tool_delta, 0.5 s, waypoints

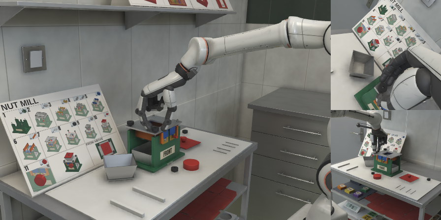R -25 357 1080, -3 100 1, -98 -3 18, 30, tips 21 40 176, 33 91 177, 9 92 177, -14 57 94, -30 56 84. Base. Camera 530, 0 27 96, 100 -2 0

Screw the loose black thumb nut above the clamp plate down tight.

R499501502498500500492t500505500i501497501m500496501r500500500l500500500 B500500500
